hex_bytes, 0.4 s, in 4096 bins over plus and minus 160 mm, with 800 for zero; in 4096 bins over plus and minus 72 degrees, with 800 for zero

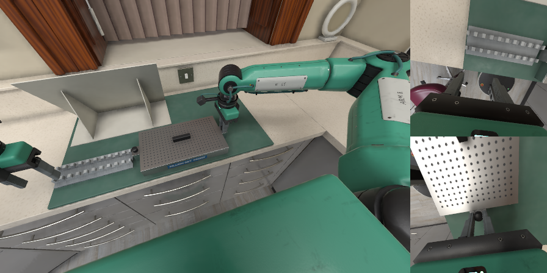R 76 444 415, 0 100 0, -31 0 95, 19. L -447 377 161, 0 100 0, 95 0 31, 68. Base. Camera 511, 0 77 63, 100 0 0

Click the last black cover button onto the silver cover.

8008008008007FB800BC9800800800800800800624800800800
